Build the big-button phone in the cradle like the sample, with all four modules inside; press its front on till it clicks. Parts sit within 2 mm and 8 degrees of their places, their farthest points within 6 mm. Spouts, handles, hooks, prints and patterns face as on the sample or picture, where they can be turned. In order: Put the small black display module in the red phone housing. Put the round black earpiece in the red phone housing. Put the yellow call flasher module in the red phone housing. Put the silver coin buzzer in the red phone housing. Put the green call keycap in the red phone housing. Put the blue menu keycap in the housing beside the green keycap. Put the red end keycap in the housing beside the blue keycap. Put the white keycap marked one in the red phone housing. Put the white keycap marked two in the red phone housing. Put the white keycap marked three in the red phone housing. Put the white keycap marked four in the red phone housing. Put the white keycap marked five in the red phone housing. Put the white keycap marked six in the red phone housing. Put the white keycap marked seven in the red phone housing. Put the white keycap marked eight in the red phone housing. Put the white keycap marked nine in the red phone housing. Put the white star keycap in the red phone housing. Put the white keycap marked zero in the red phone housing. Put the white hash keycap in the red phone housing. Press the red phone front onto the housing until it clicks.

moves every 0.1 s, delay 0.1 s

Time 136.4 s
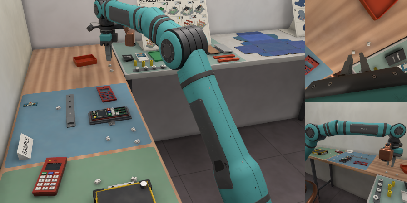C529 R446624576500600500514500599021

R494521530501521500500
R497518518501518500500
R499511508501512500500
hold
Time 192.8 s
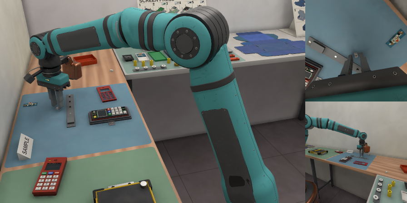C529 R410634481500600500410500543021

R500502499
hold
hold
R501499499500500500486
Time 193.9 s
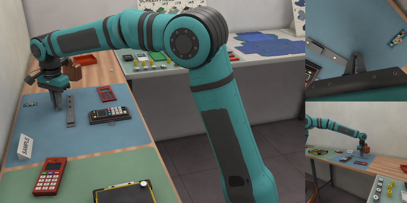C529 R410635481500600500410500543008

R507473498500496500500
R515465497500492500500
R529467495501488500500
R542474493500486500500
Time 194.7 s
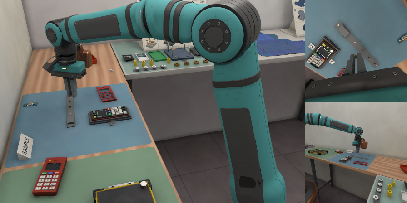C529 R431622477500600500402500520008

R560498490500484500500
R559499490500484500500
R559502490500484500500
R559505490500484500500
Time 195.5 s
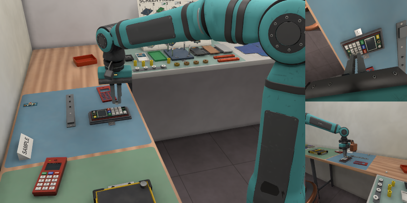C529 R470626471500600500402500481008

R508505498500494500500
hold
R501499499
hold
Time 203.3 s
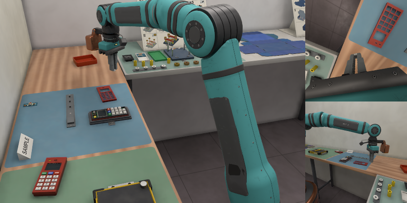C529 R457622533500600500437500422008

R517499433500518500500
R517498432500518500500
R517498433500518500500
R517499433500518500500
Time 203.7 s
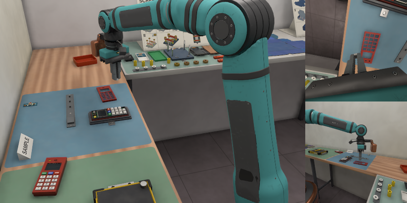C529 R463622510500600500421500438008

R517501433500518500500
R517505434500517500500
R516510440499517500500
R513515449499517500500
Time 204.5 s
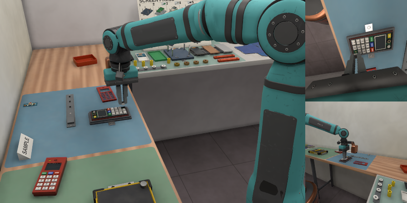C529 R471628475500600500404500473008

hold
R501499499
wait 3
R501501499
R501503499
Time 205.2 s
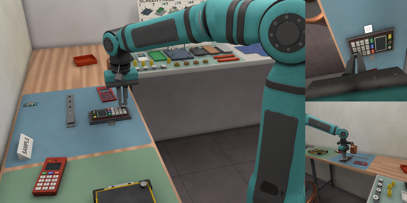C529 R471629475500600500403500474008

R501504499
R501504499
hold
R501501499
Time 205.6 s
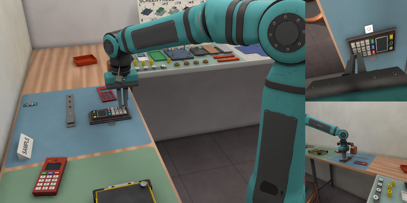C529 R471630475500600500403500474008

hold
hold
hold
R500499499500500500507
hold
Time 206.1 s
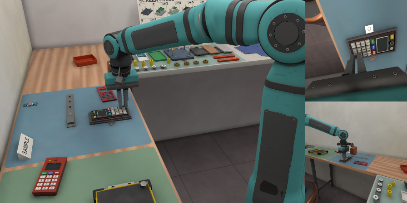C529 R471631475500600500403500474014

hold
R501499499
R501496499
R501490499
R499481502500500501540
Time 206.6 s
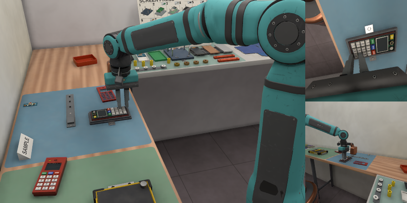C529 R471630475500600500403500474015

R496471507500499500540
R490468517500498500540
R483472529500498500500
R477481539500498500500
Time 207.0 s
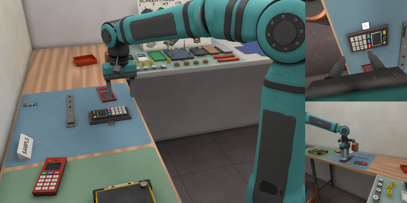C529 R468620480500600500404500473067

R474490545500497500500
R472499547500497500500
R472507548500497500500
R473517545500497500500
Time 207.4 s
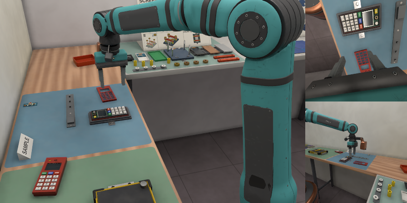C529 R458619497500600499405500469067

R476528540501497500500
R482532530
R489527518501498501500
R495517509
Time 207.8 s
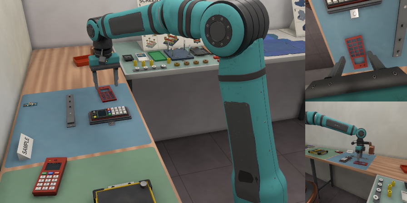C529 R451629509501600500406500466067

hold
hold
hold
hold
R500504499
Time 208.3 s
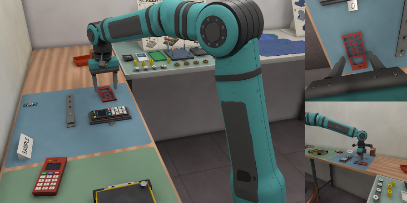C529 R451631510500600500406500466067

R500509499
R500511499
R501508499
R501504499
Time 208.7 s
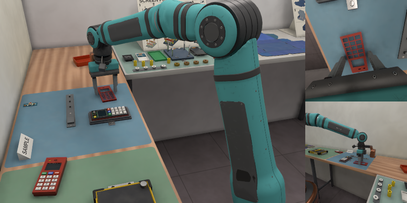C529 R451635510500600500406500466067

R501502499
hold
hold
R501499499500500500484
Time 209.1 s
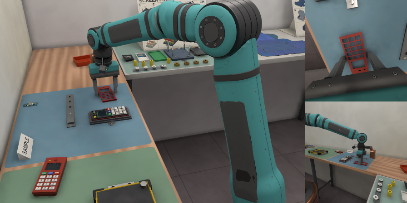C529 R451636510500600500406500466067

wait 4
R500499499500500500494
hold
hold
R501493499
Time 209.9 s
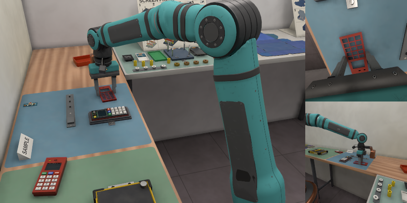C529 R451636510500600500406500466056

R501485498500499500500
R502472496500494500500
R502464492500488500500
R504465486500483500500
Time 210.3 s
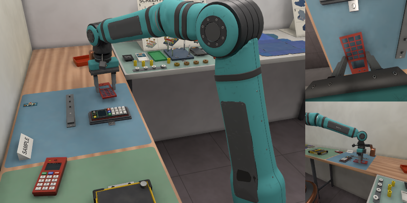C529 R451629509500600500408500460056

R504473480500479500500
R505484476500477500500
R506492474500477500500
R507498473500477500500
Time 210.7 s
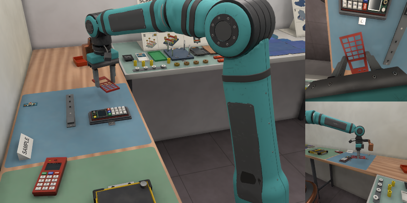C529 R452622501500600500422500437056

R507499472500477500500
R506498472500477500500
R506499472500477500500
R507498472500476500500
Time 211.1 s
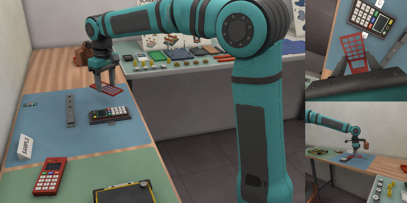C529 R454622492500600500443501418056

R507499473499476500500
R507498472499477500500
R506499472499477500500
R506499472500477500500
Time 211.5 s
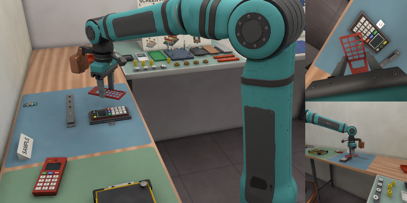C529 R456622484500600500466500406056

R507499473500477501500
R507502473500477501500
R507505473500477500500
R506511475500477500500
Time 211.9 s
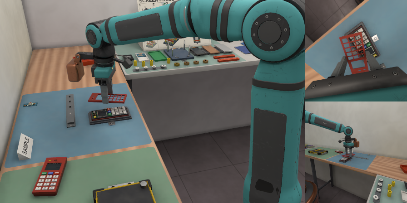C529 R458623474500600500494500400056

R505516479500477500500
R503515485500480500500
R502512491500485500500
hold
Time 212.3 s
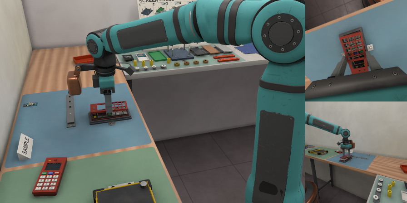C529 R459629467500600501523500403056

R501502498499496500500
hold
R501499499500500500500
hold
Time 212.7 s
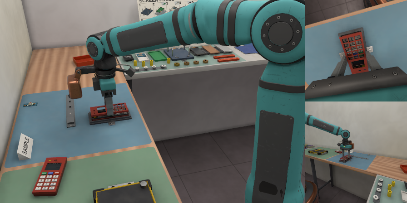C529 R460629467500600500526500403056

R501498499
hold
R500501499
R500504499500499500500
R501505499
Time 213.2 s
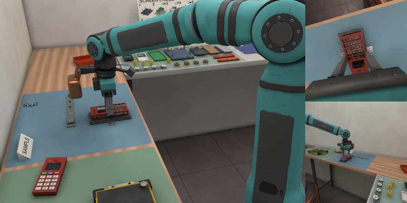C529 R460629467500600500525500403056

R501505500
R501504499
R501503499
R501503499
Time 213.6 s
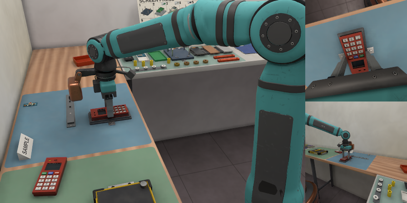C529 R460632467500600500526500404056

R501504499
R500505499
R500505499
R500507499
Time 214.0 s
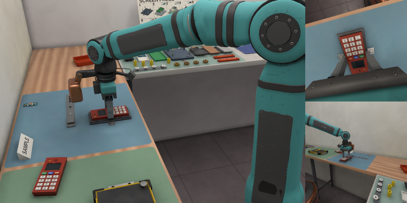C529 R460633467500600500526500404056

R500508499
hold
hold
R501504499
R501501499
R501498499
R501496499
R501495499
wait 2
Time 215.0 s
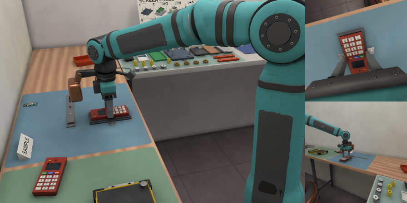C529 R460632467500600500526500404056

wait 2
R500500499
R500501499
hold
R501500499
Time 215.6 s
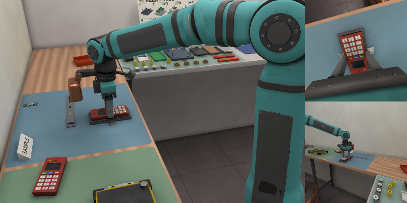C529 R460632467500600500526500404056

hold
R501499499500501500512
hold
R501499499500500500500
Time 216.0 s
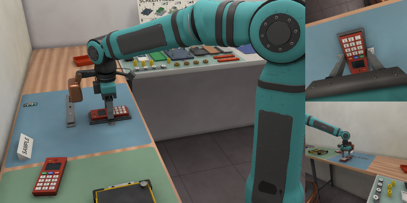C529 R460633467500600500526500403068

hold
R501498499500500500509
R500494499
R500487499500500500533
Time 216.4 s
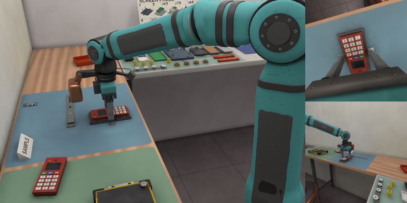C529 R460632467500600500526500403077

R501476499
R501464499
R501452499
R500443499
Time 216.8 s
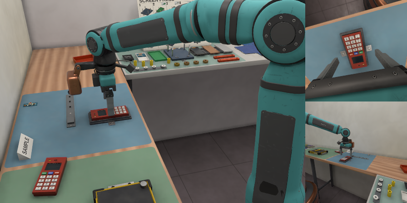C529 R460624467500600500526500403110

R501442499
R501446499
R501459499
R500472499
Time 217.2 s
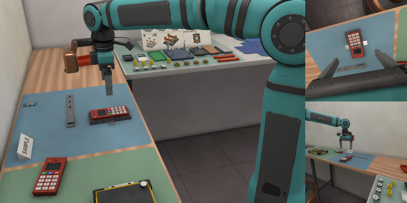C529 R460603467500600500526500403110

R501486499
hold
R501498499
hold
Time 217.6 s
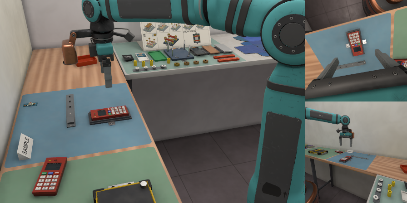C529 R460600467500600500526500403110

hold
hold
hold
hold
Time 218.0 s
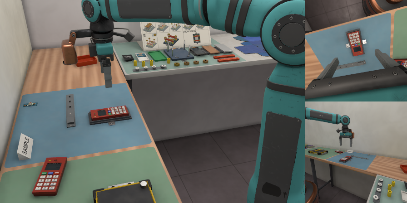C529 R460600467500600500526500403110

hold
hold
hold
hold
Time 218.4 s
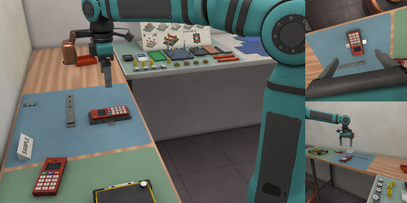C529 R460600467500600500526500403110

done
